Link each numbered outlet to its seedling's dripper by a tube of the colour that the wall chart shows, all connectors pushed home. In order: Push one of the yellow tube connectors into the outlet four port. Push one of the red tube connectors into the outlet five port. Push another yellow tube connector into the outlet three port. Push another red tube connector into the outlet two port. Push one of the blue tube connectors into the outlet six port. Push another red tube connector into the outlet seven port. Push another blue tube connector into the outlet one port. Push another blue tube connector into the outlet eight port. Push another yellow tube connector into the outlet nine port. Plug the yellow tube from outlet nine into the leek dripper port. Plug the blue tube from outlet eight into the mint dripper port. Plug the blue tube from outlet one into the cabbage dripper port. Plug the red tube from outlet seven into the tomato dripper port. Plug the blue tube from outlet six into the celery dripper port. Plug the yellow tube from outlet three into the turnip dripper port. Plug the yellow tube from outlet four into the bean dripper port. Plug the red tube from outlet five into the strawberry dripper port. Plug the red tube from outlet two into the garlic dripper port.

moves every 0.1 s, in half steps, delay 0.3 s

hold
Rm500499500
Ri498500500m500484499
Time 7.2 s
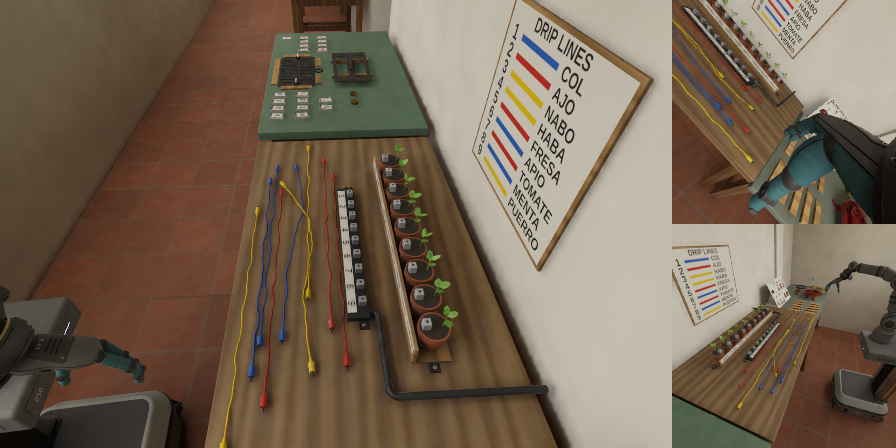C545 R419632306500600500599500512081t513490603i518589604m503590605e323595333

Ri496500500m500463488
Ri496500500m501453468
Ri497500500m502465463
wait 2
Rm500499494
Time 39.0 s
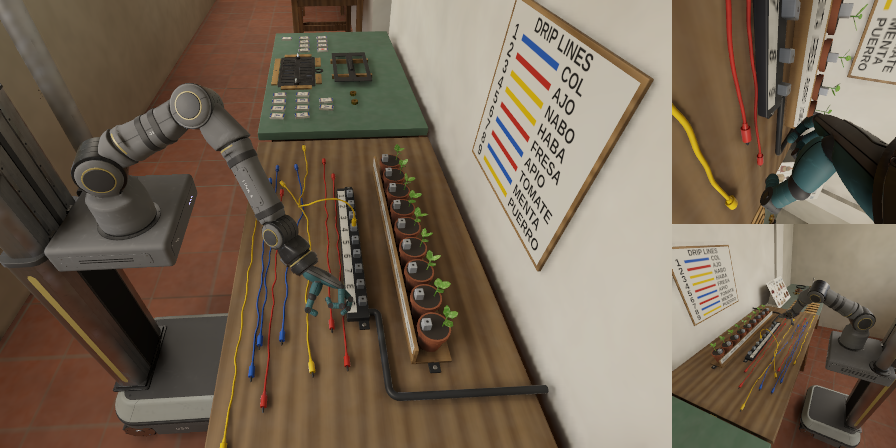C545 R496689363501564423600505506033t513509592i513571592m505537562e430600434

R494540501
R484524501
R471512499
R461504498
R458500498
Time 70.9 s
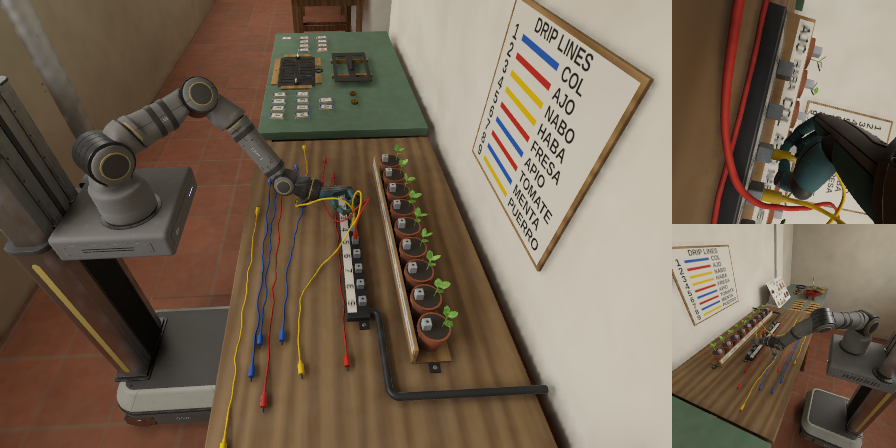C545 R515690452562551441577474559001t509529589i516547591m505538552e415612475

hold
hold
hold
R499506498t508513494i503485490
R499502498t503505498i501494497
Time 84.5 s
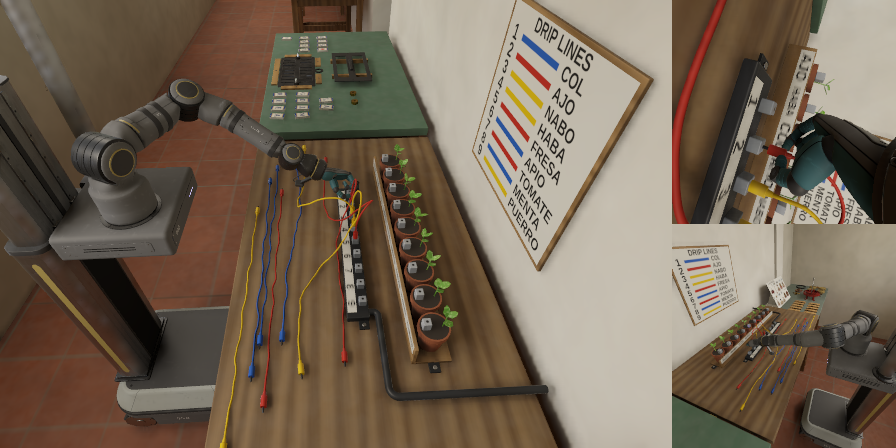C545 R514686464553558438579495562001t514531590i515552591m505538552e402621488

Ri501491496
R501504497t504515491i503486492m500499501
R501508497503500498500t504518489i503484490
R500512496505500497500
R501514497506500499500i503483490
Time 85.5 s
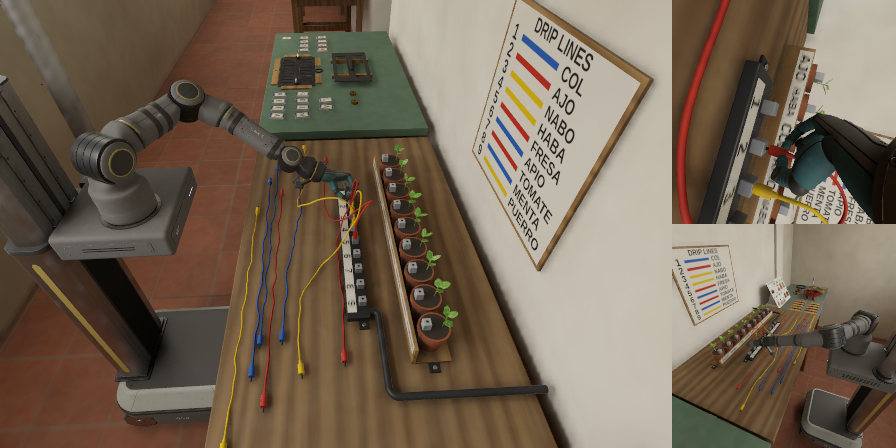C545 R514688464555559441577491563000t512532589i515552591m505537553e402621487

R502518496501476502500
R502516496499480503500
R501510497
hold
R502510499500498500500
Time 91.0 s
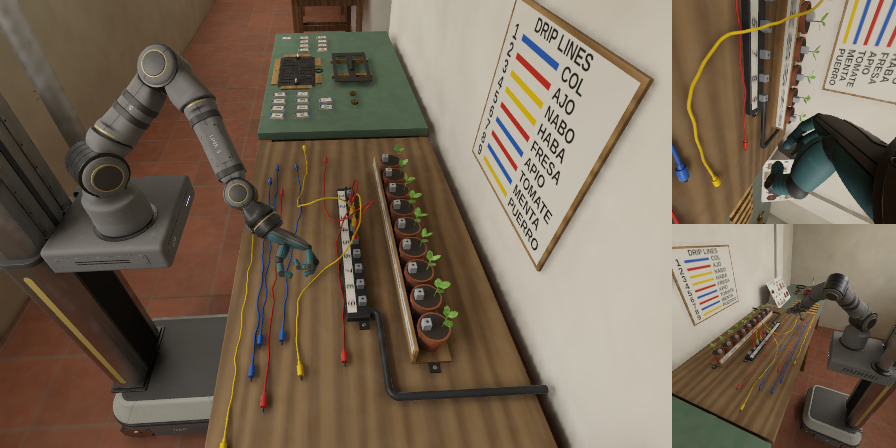C545 R478669369505564423599505511012t514522590i515557591m505537562e413588450

R476554454
R489536474
hold
hold
hold
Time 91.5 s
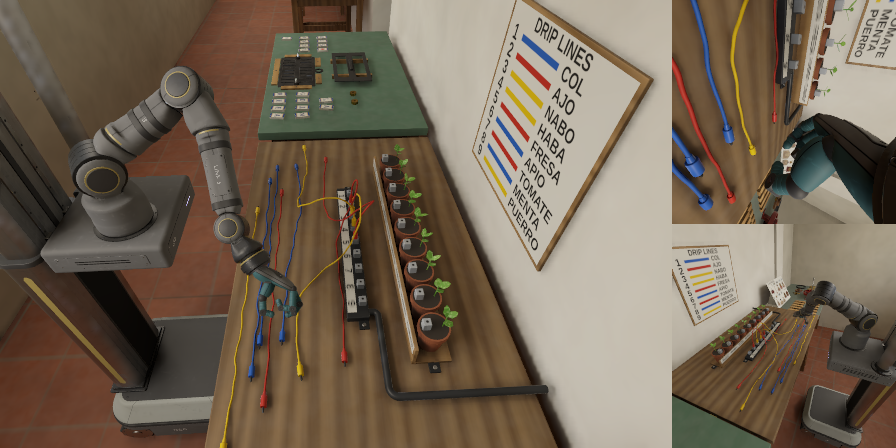C545 R470681356497564423600507502012t514522590i515557591m505537562e423597445

hold
R499516503501500502500
R499534506500500504500
R496556509499500510500
R495568510500500514500
R494572509
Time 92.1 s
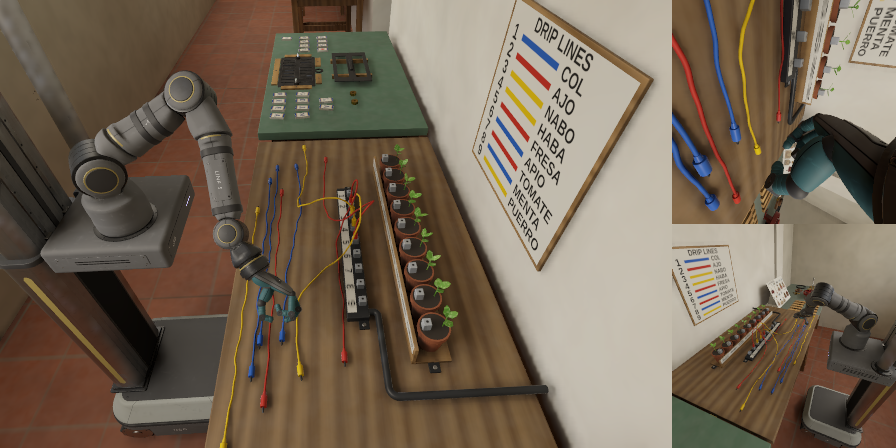C545 R470684356496564423600508502012t514522590i515557591m505537562e424599445

R497568507501498509500
R499556503
R501540502
R500524500500500500500
hold
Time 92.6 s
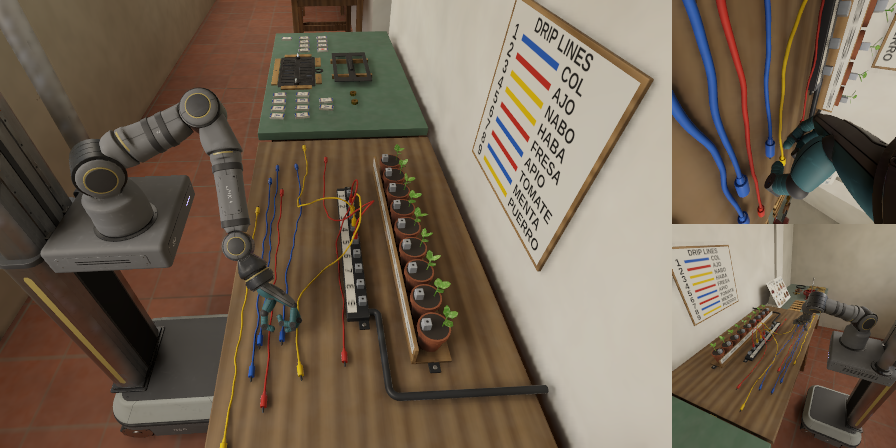C545 R469699358492564423599516503012t514522590i515557591m505537562e428610446

hold
hold
Ri500500501
Rt500501500
Rt500505500i500496500
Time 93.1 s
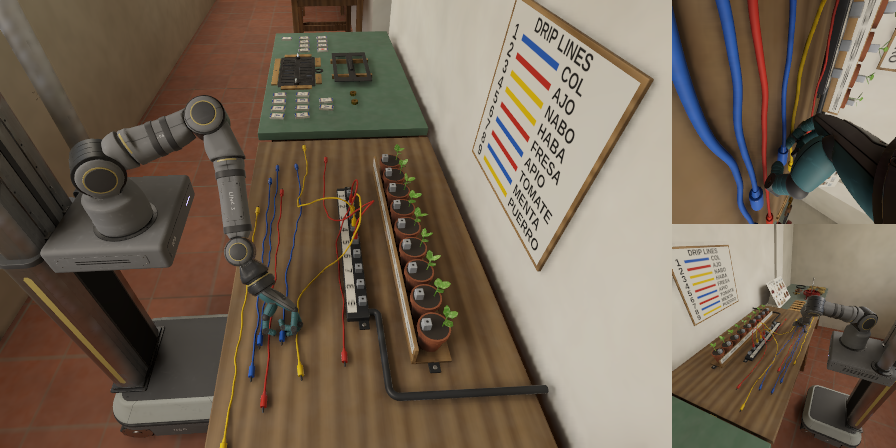C545 R469700358492564423599515503012t514522590i514557591m505537562e428612446

hold
Ri500495500
hold
Ri500495500
Rt500501500i500495500
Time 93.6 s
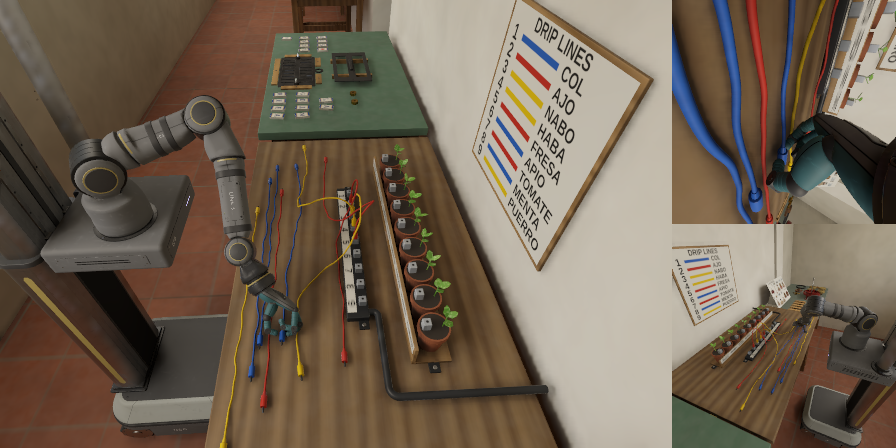C545 R470700358493564423599515503007t514526590i514555592m505537562e428612446

Rt500502500i500495500
Ri500495500
Rt500498500i500499500
Rt501500499i501497498
Rt501503498i501495497m500500498
Rt501506497i501494497m500500497
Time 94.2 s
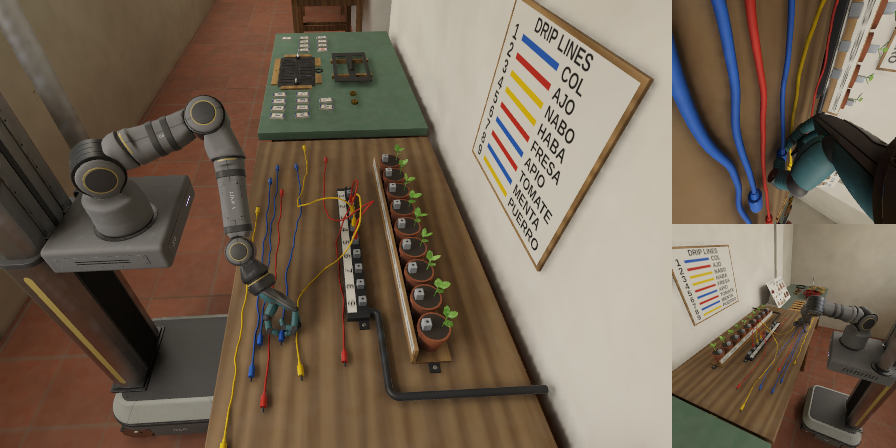C545 R470700358493564423599515503003t514528591i515551592m505537562e428612446

hold
Rt500505498m500500497
hold
Ri501494498m500500497
hold
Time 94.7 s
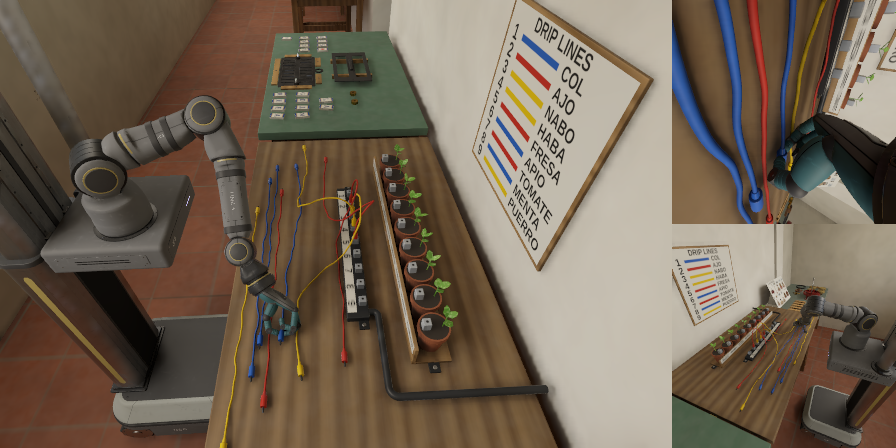C545 R469700358492564423599515503003t515528590i515550591m505537559e428612446

hold
R497484499t500507497i501493497m500500498
R497462499501500502500t501510495i502490495m500500498
R503430501510504496500t501509496i502491495m500500498
R509414506521508492500t501505498i501494498m500501498
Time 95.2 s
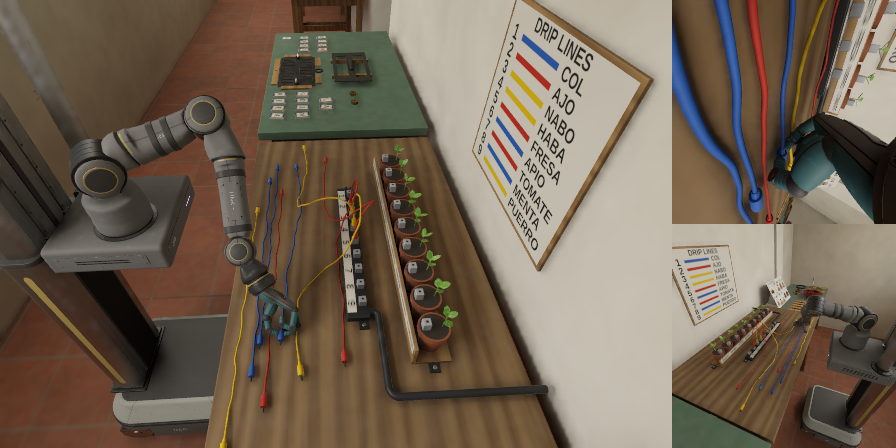C545 R469700358492564423599515503002t515528590i515550591m505537556e428612446

R516410514532512487500t501504498i501495498
R522414524538514486500t501505498
R528424530541514486500t501506497i501494496
R533432534542514483500t501508497i501493496
R535440537543514482500t501509496i501492496
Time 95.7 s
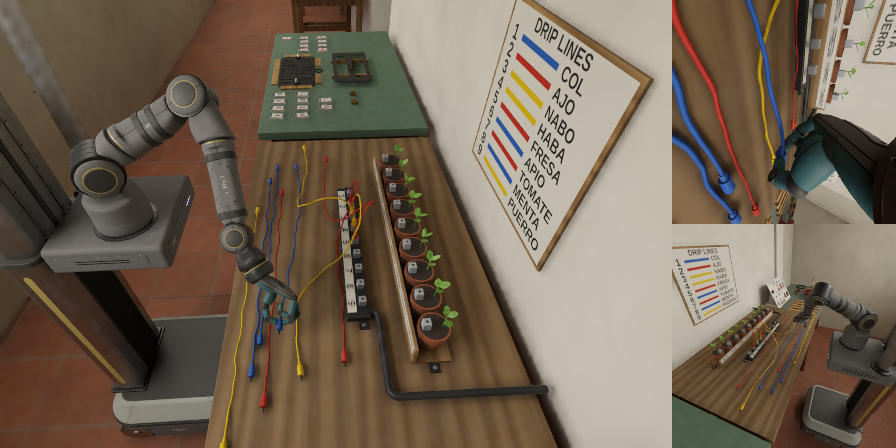C545 R471686360492573432599510500003t515528590i516549592m505538553e421590437

R537448540543514482500t500508496i501493496
R539456544543514482500t500505498i501496498
R539464544542514483500t500506497i501494497
R539472547542514483500t501507497
R537476548543514482500t501508496i501492496
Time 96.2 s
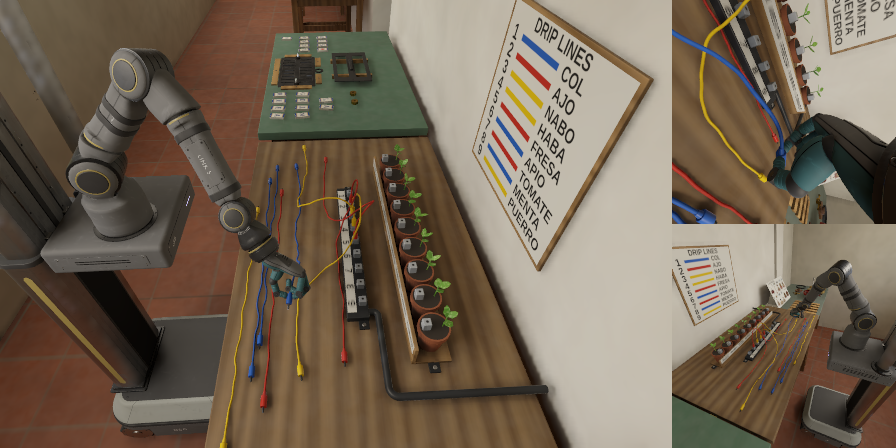C545 R478674369496591458600500491003t515528590i515549592m505538553e408574420

R538482549543514482500t501509496i502491495
R538486549543514482500t501510495i502490494
R539490551543514482500t501511495
R539492551543514482500t501512494i502489494
R539496551543514482500
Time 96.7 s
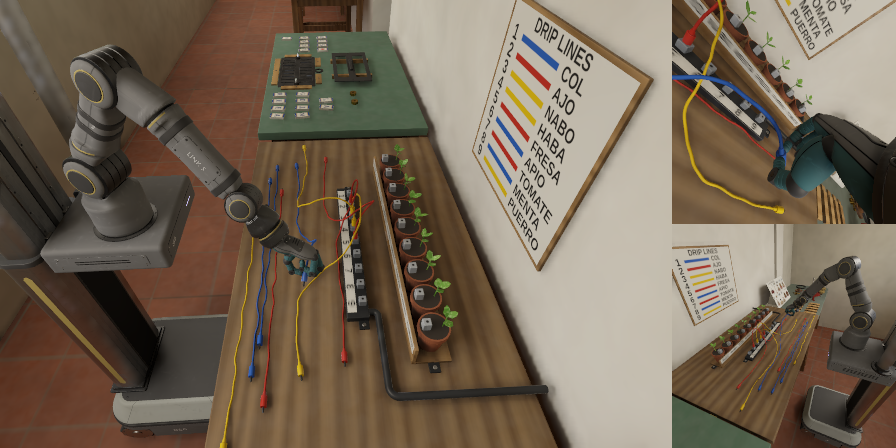C545 R486669379505599487597493479003t515528590i515549592m505538553e402572407

R540500553543514482500
R540500553543514482500
R540502553543514482500
R541504554543514482500
R542506556543514482500
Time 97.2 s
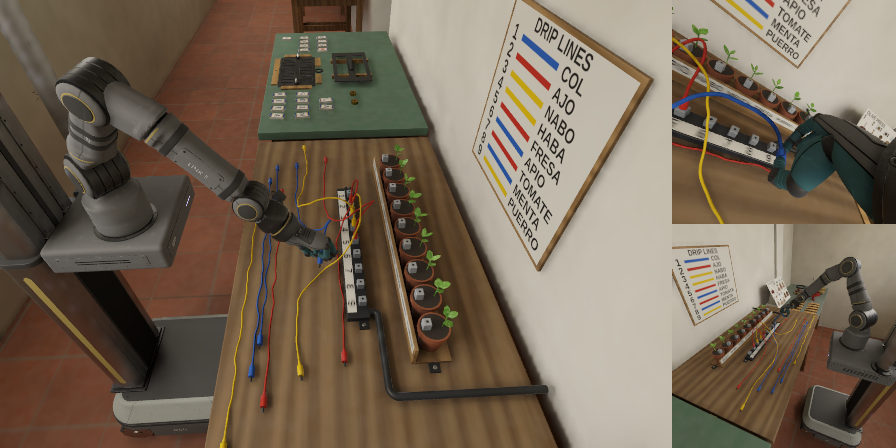C545 R494668391517597516593489466003t515528590i515549592m505538553e402576398

R546510558543514482500
R547514560543514482500
R552524560543514482500
R553536559542514483500
R552558550532512487500
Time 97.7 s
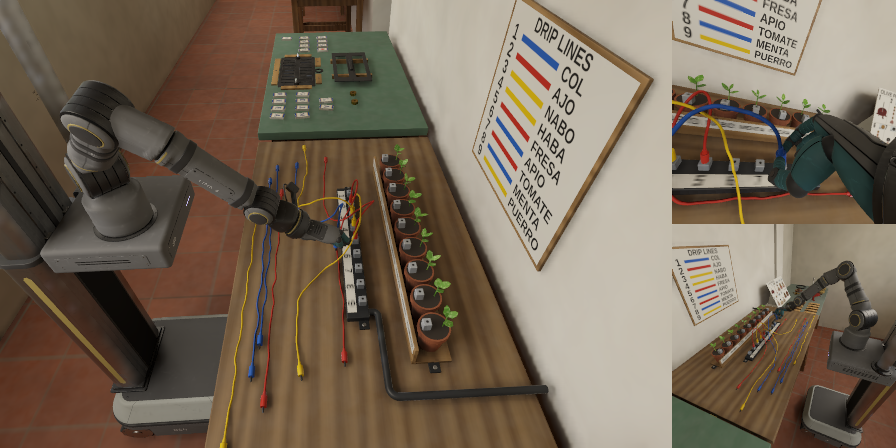C545 R504669404531585542588491453003t515528590i515549592m505538553e406583390

R545576538519508493500
R529578524
R515566512
R504540502
Rt501508496i501491495
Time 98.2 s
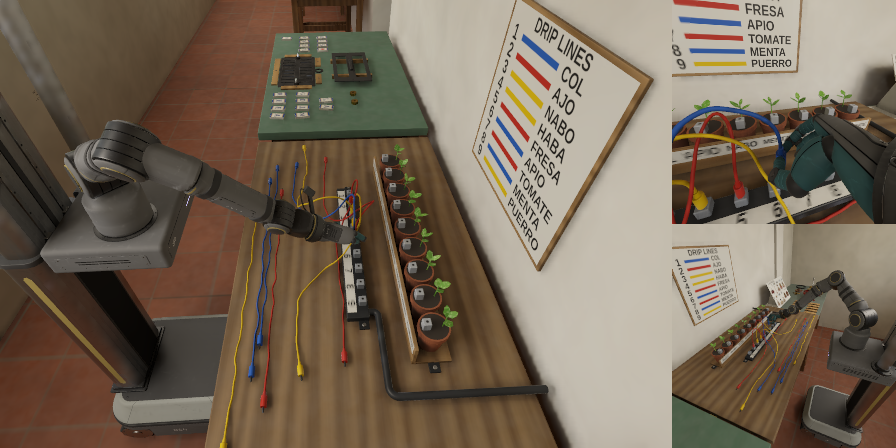C545 R515678415543570558583495444003t515528590i515549592m505538553e416598386

R500506500t501506498i501494497
hold
hold
hold
hold
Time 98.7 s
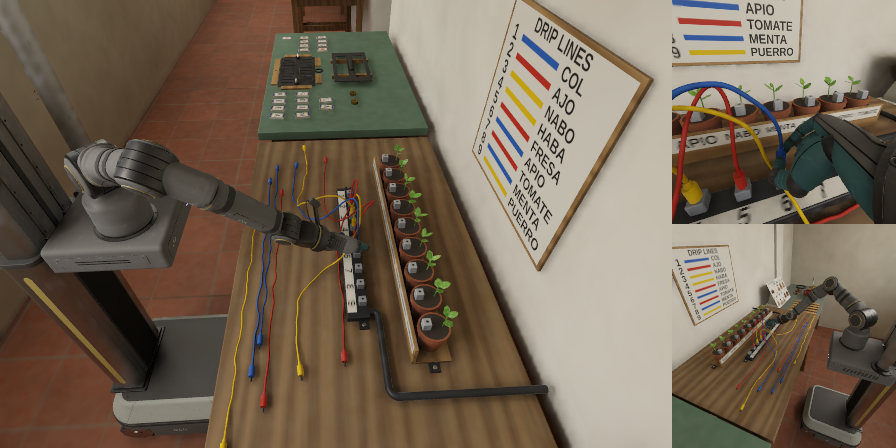C545 R516685416543569558583495444003t515528590i515549592m505538553e418603385

hold
hold
hold
hold
hold
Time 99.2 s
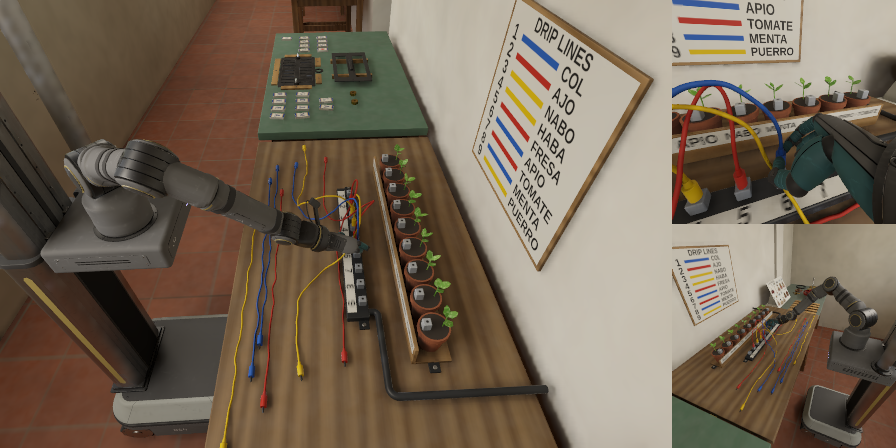C545 R516686416543569558583495444003t515528591i515549592m505538553e418602385

hold
hold
hold
R500502500
R498506501497500502500
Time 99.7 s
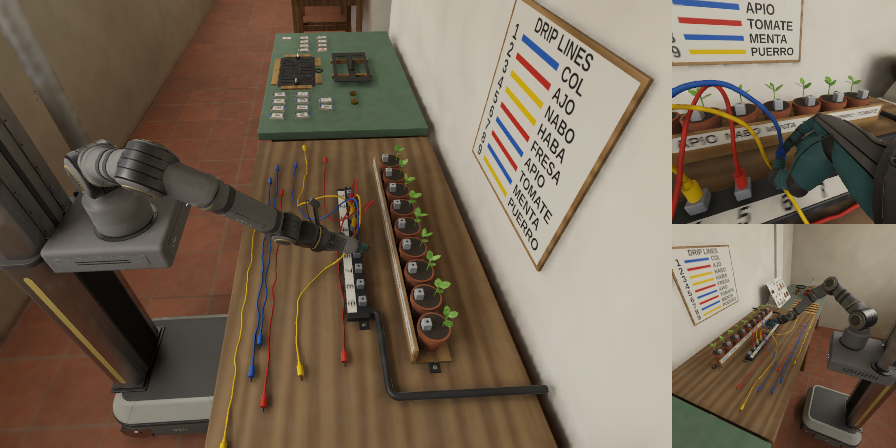C545 R516686416543569558583495444003t515528591i515549592m505538553e418602385

R498510501
R500512500
R500512500
R500510500
R500508500
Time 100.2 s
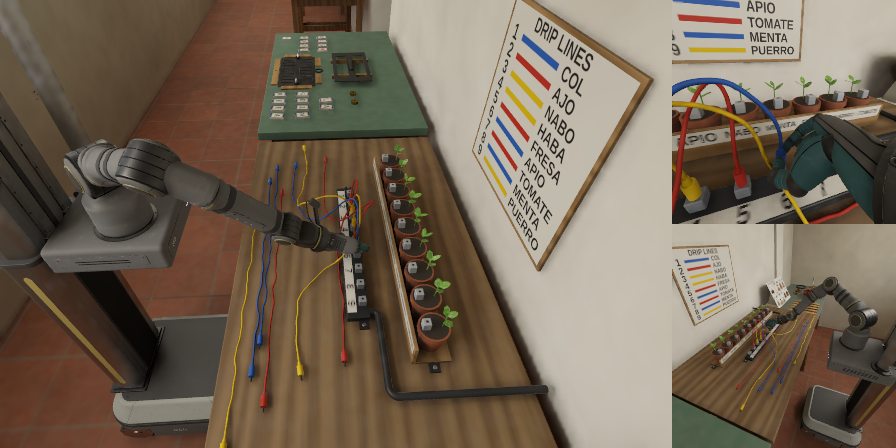C545 R515687416542571557583495444003t515528591i515549592m505538553e419603386

Rt500506497i501494497
Rt500506497i501494497
Rt500505498i501495498
Rt501506498i501495498
Rt499499502i499501503m500499510
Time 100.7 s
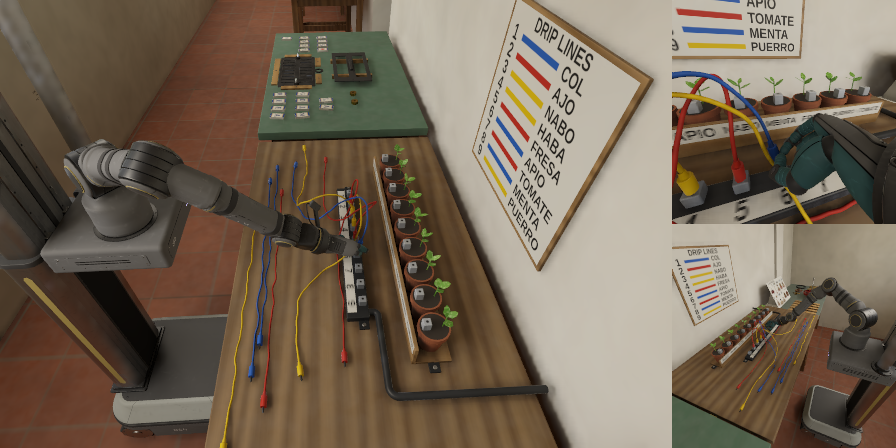C545 R515689416542571557583495444000t515533588i516544589m505538553e420604386

Rt500502502i500498502
Rt499503501
Rt500504500i501496499
Rt500505499i501496498
Rt500505499
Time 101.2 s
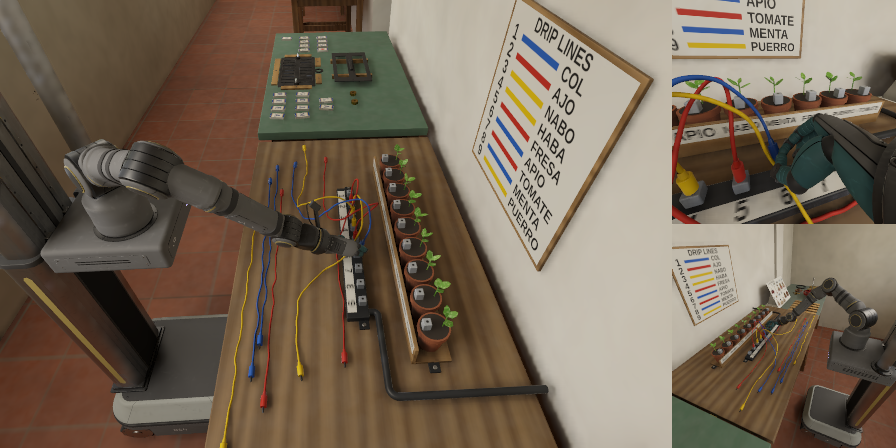C545 R516689416542571557583495444000t515534591i516543592m506536561e420604386

Rt500506499i500496498
Rt501504499i500498499
Rt502506496i501494496m500500498
Rt502511493i502490493m500500497
Rt503513491i502487491
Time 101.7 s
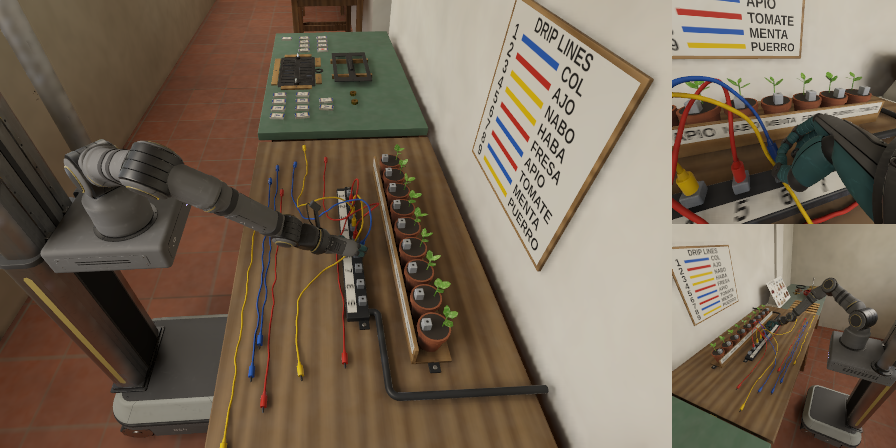C545 R516689416542571557583495444000t514535592i516543593m505537563e420604386

Ri501488491m500500497
Rt503512492m500500497
hold
Rm500500497
hold
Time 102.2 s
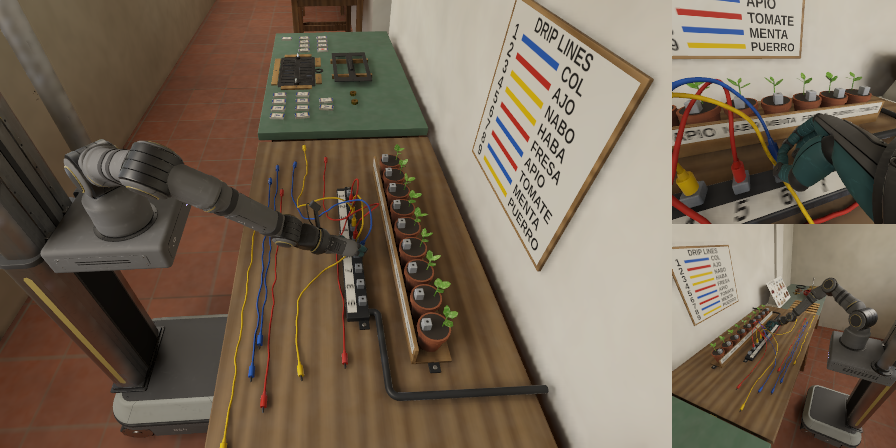C545 R516689416542571557583495444000t513536591i516543592m506537559e420604386

Rm500500497
hold
Rm500500498
Rm500501498
hold
hold
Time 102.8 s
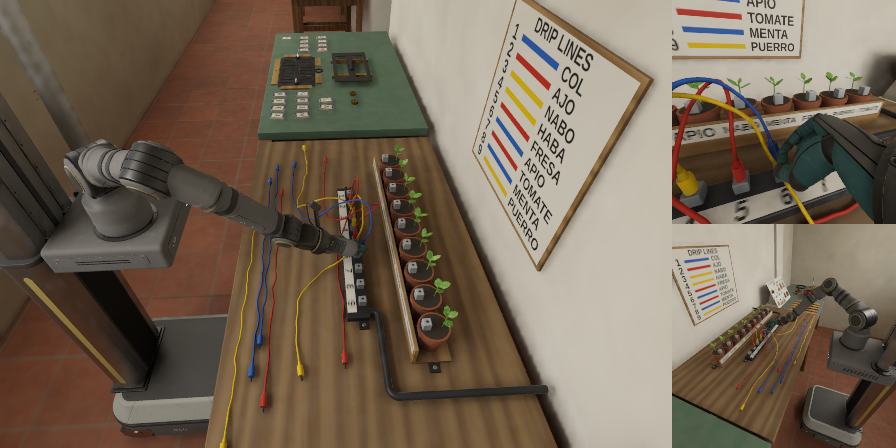C545 R516689416542571557583495444000t513536591i516543592m506537554e420604386

hold
hold
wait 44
R496490493
R495486492
hold
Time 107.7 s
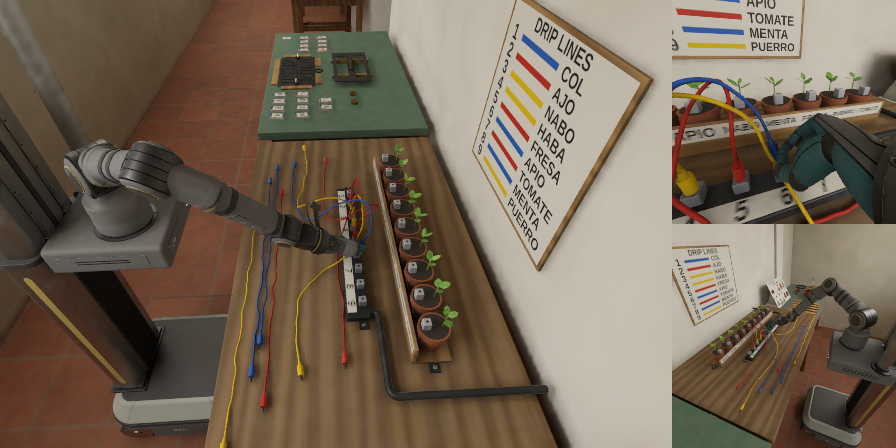C545 R516689416542571557583495444000t513536591i516543592m506538553e420604386

R496496498
hold
hold
Rt503508495i502492495
Rt502504497i501496497m500501498
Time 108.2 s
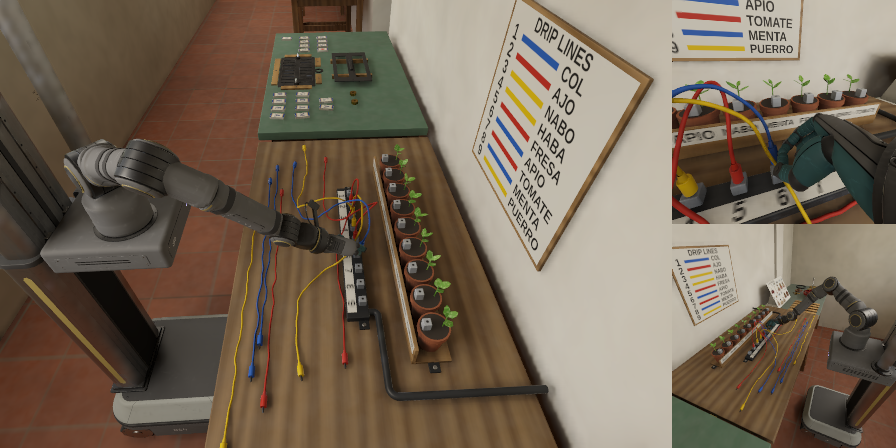C545 R515687415542571557583495444000t513536591i516543592m506538553e418602385

Rt502501499i501499499m499500500
Rm500499503
R499496498t501500499i500500499m500499504
R497488495t500495499i499505499m500500505
R493482493t500488500i498512500m500500505
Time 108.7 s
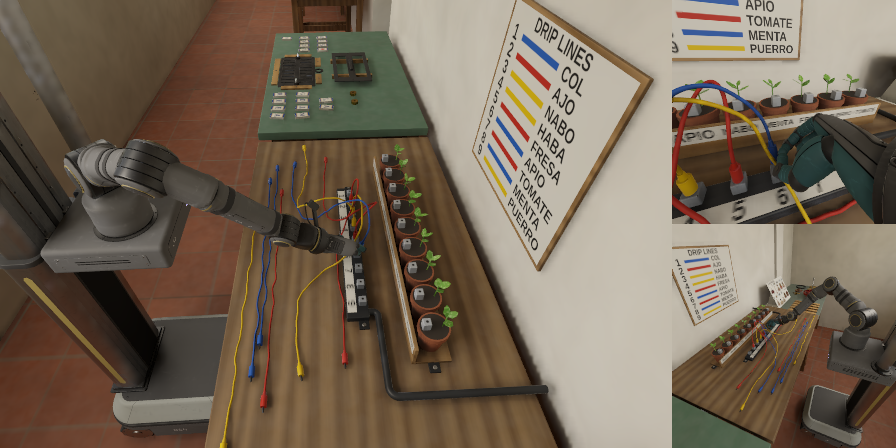C545 R515687415542571557583495444000t514535591i516544592m505538552e418602385

R491478489t500486500i498514500m500500505
R490482492t500490500i499509500m500500504
Rm500499503
Rt500499500
R500498500m500500501
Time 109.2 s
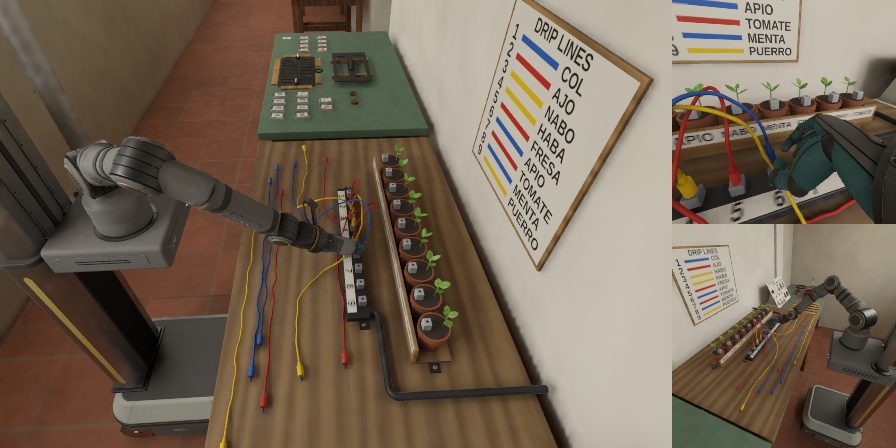C545 R513684414542571557583495444011t514523591i515556592m505537560e416600385

hold
Rt501501500i500499500
Rt501502500i500498500
R507500500501490509500
R513500499501478516500t500505498i500495498m500500498
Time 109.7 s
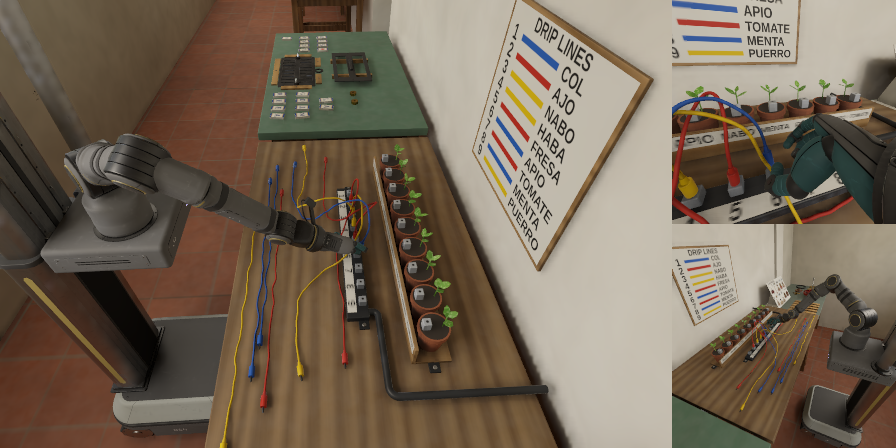C545 R513683413542571557583495444013t514521591i515558591m505537562e416599384

R518500498500468523500t500500499i500499500m500499500
R518500496500466526500t500503499i501496499m500500499
R517500497501466528500t500499501i500501501m500500501
R517500497501466528500t500501500i500498500
R515500498501464528500t500499501i499502501
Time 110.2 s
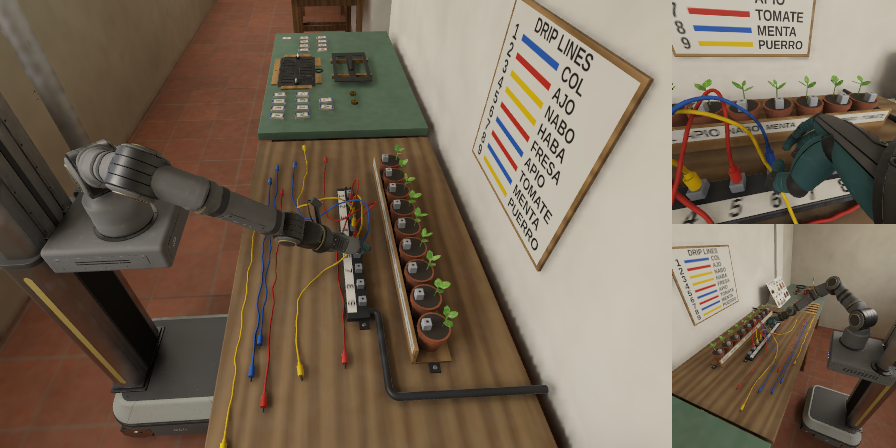C545 R515684414525574562590505457008t514524589i515554591m505536561e416604381

R516500499501464528500
R519500500501464528500
R517502501500466526500
R511502503500476519500
hold
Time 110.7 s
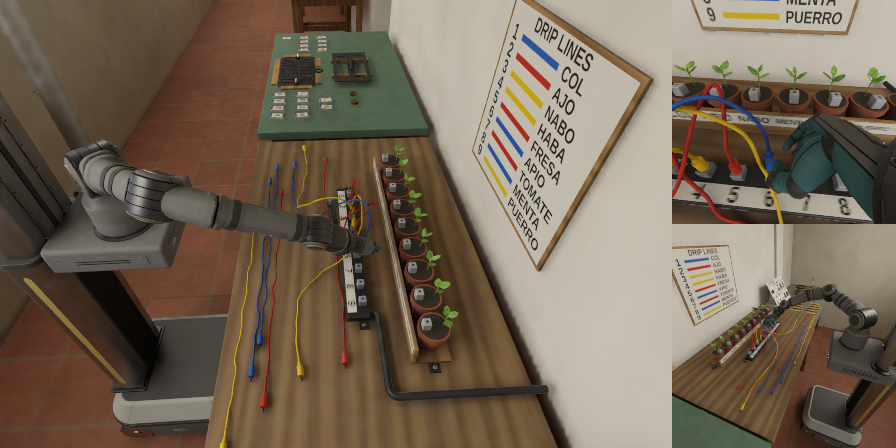C545 R518684413494576565595524481009t514524590i514555592m505537562e421617382

R500500500500496504500
hold
hold
hold
R500508507499500503500
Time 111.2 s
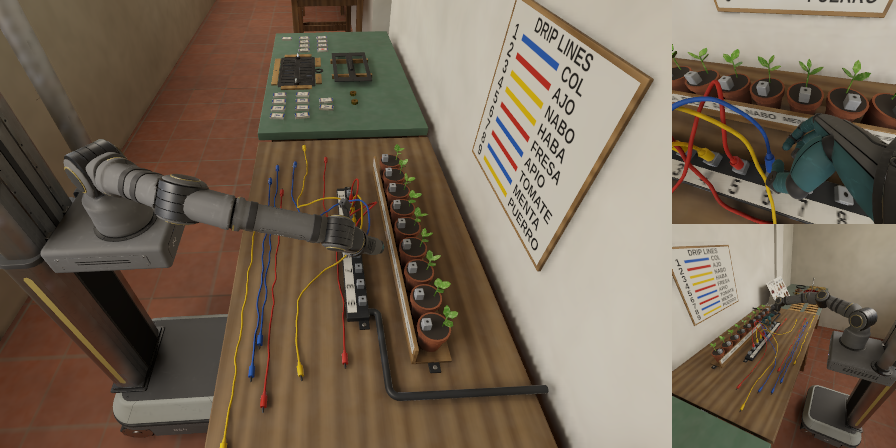C545 R519684414480575563594532492009t514524591i514555592m505537562e426623389

R498518515499500506500
R495524522499500506500
R495524522499500506500
R495516515
hold
hold
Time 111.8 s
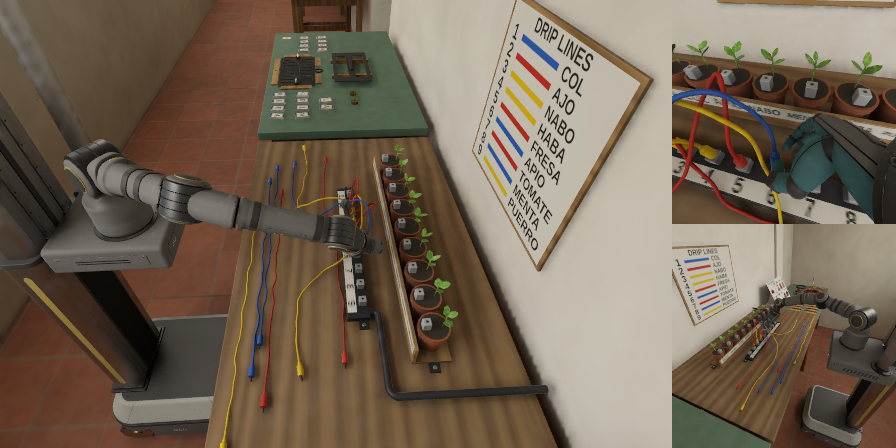C545 R518688417478575563593535491009t514524591i514555592m505537562e427624391

hold
Rt500503500i500497500
Rt500505500i501495500
Ri501495500
Ri501495500
Rt500498499i500499499
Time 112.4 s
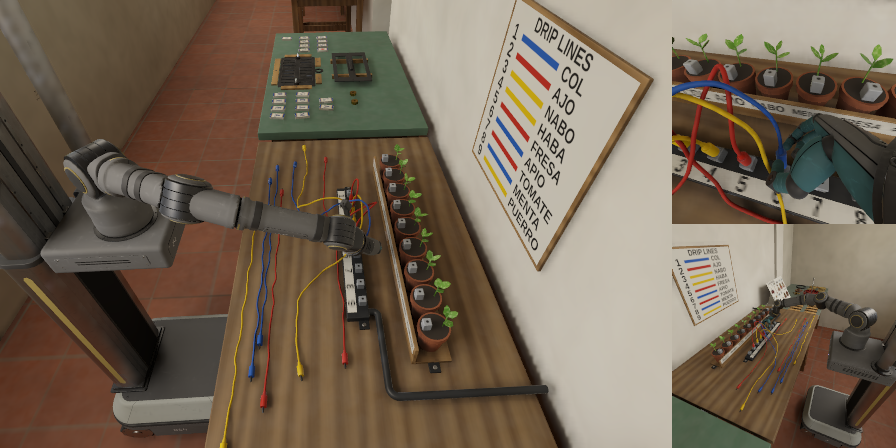C545 R518689418477574563593536491007t515525591i515554592m505537562e428625391

Rt500501498i500496498m500500499
Rt501505497i501494497m500500497
Ri501494497
Rt501506498m500500497
Ri501494498m500500497
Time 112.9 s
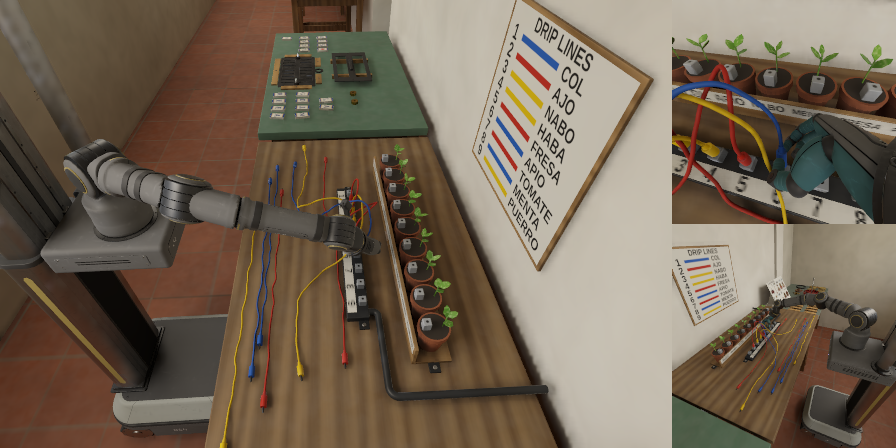C545 R518689418477574563593536491003t514527590i515549591m505537561e428625391

hold
Rm500500497
hold
hold
Rt500507497i501494497m500500498
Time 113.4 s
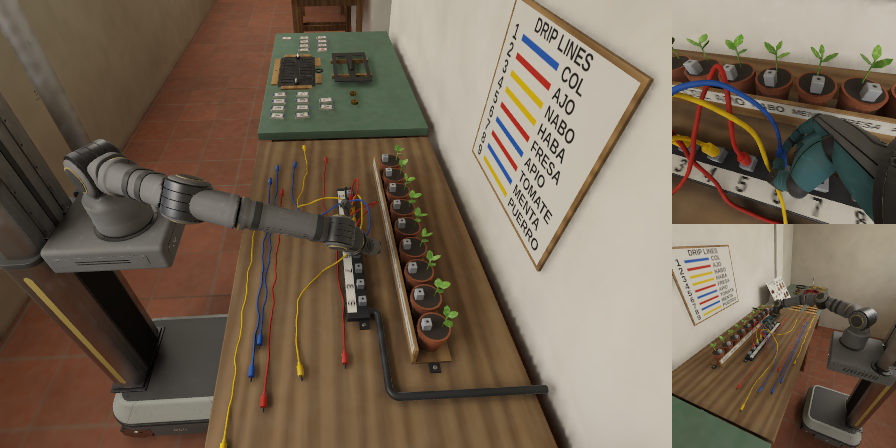C545 R518689418477574563593536491003t515527590i515548592m505537557e428625391

hold
hold
Rm500501499
hold
hold
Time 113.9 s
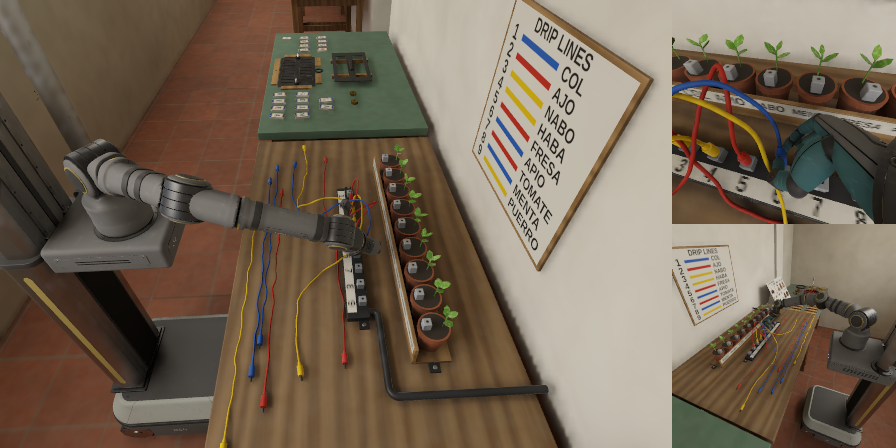C545 R518689418477574563593536491003t515527591i515548592m505537554e428624391

hold
hold
hold
hold
hold
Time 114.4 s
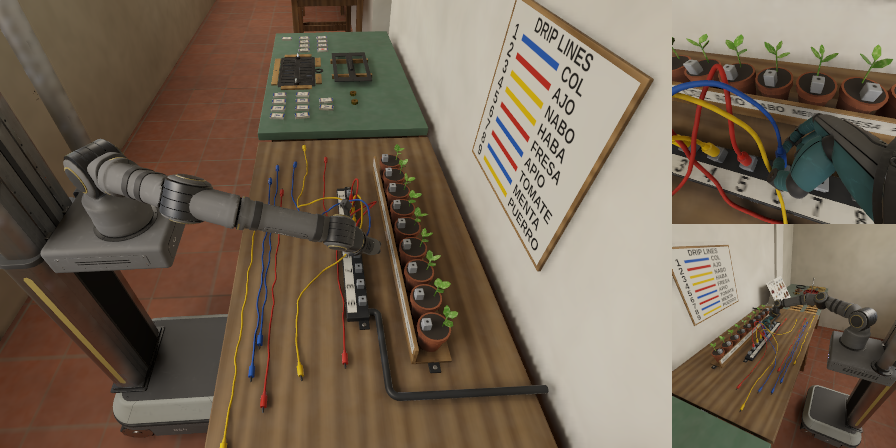C545 R518689418477574563593536491003t515527591i515548592m505538553e428624391

hold
hold
hold
hold
hold
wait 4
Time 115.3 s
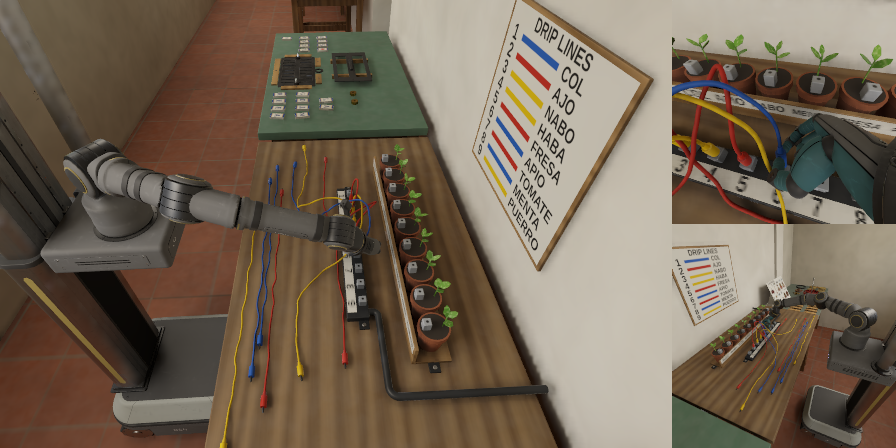C545 R518689418477574563593536491003t515527591i515548592m505538553e428624391

hold
hold
hold
hold
hold
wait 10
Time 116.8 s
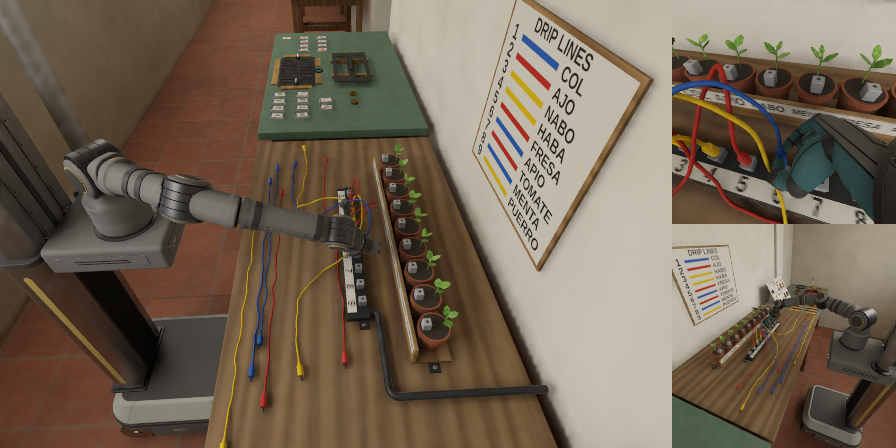C545 R518689418477574563593536491003t515527591i515548592m505538553e428624391

hold
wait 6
R498498497505500490500t501511495i502491495
R495498496511500479500t501513494i502489494
R492498495512500471500
R491498496515500467500i501489493
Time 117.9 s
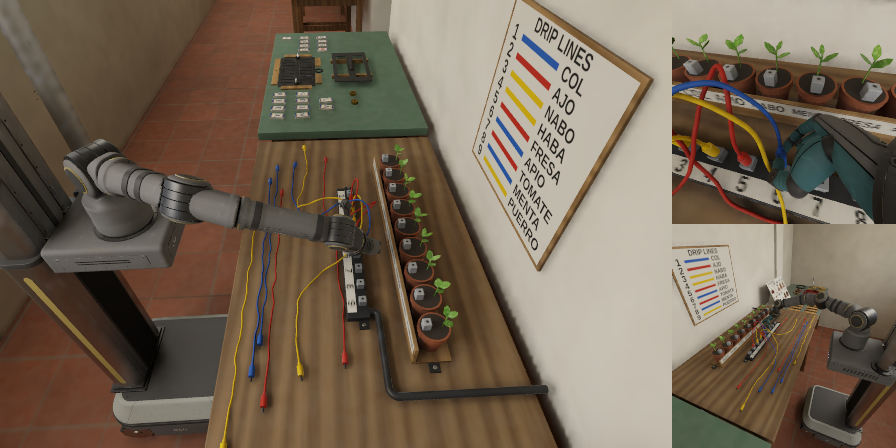C545 R518689418477574563593536491003t515527591i515548592m505538553e427624390

R491498496515500467500t501514493
R491498496516500466500i501489493
R490500495515500467500
R490500495514500470500
R492504495509500478500
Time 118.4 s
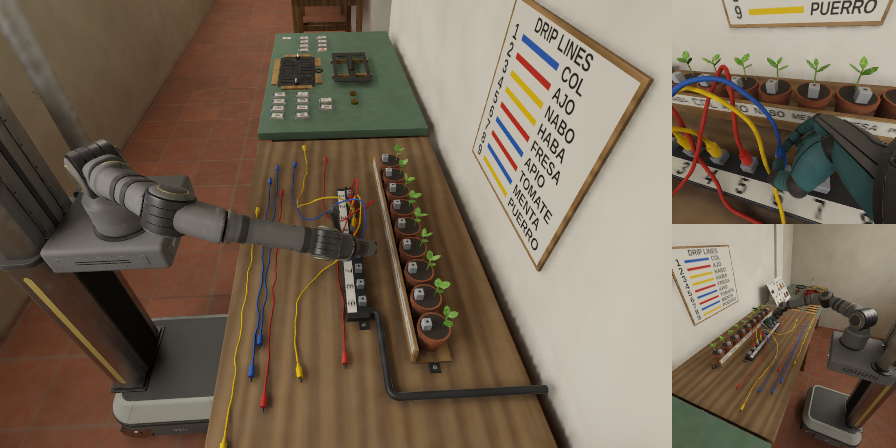C545 R517688417492571570598516494003t514527591i515548592m505538553e419626379

R496506498
R499508498
hold
hold
hold
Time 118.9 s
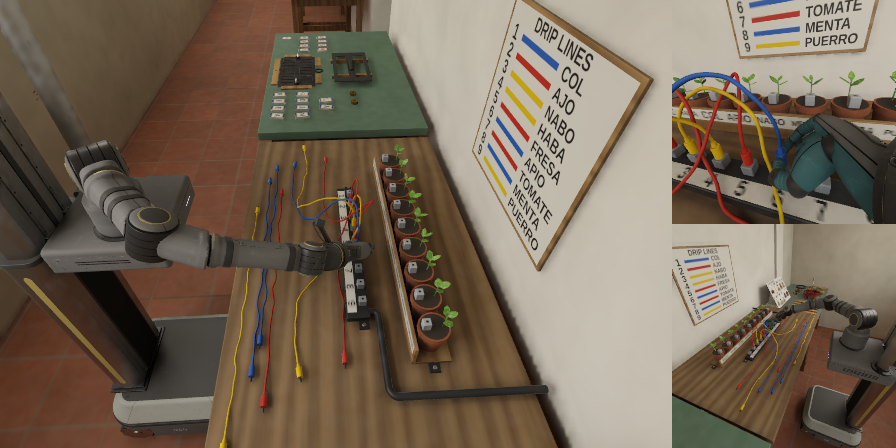C545 R516688417504566575600499495003t514527591i515548592m505538553e414632373

hold
hold
hold
hold
hold
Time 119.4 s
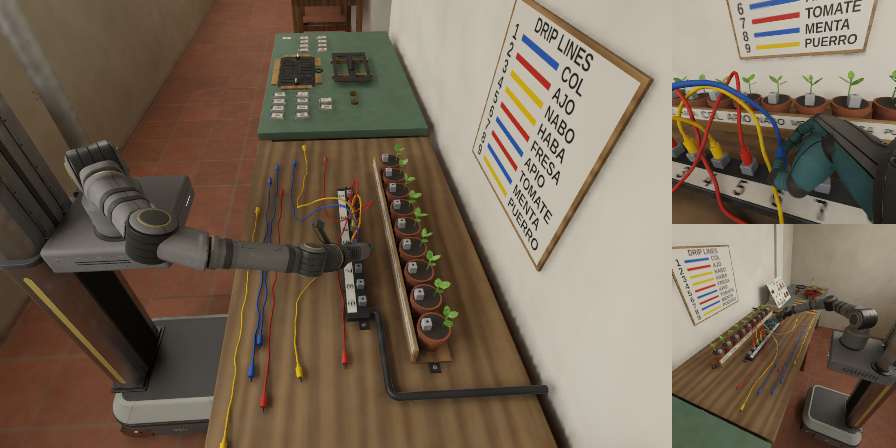C545 R516688417505566575600499494003t515527591i515548592m505538553e414633373

hold
hold
hold
hold
hold
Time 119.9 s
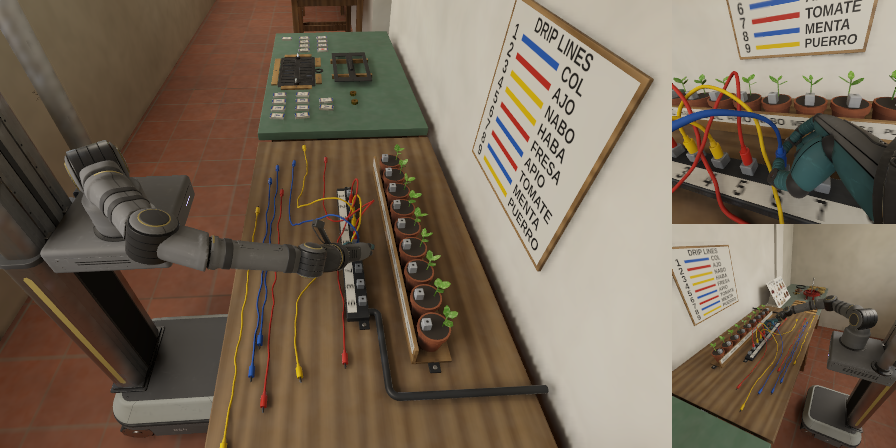C545 R516688417505566575600499494003t515527591i515548592m505538553e414633373

hold
hold
R497508499500500496500
R497510499497500492500t502519489i503484489
R497514499496500493500t503521487i504482487
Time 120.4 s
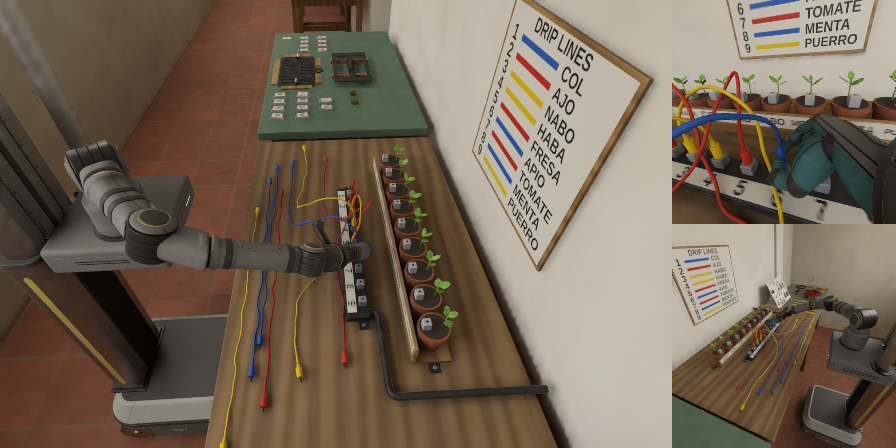C545 R516688417505566575600499494003t515527591i515548592m505538553e414633373

R498516501492500495500
R498516501493504493500
R497516502494506490500
R496514500501508490500
R496516500508508495500
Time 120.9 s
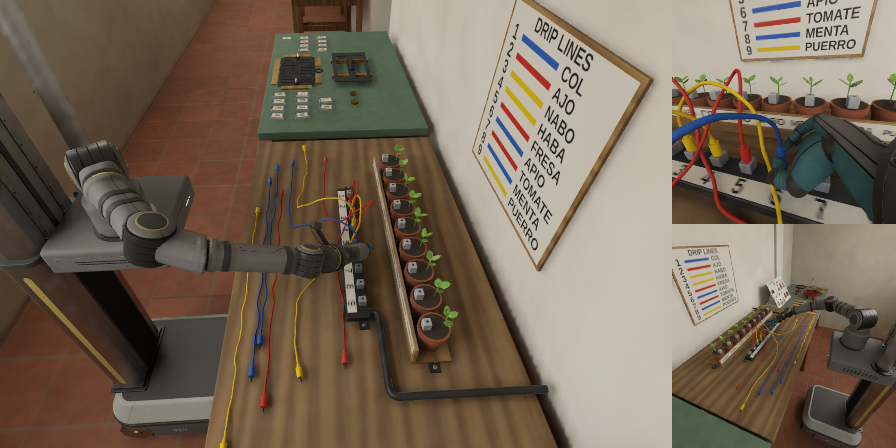C545 R516689416508568573600494494003t516527591i516548591m505538553e413634372

R497516499511510503500
R500516500509510511500
R499516503502510515500
R500518504495510515500
R499516506488510507500
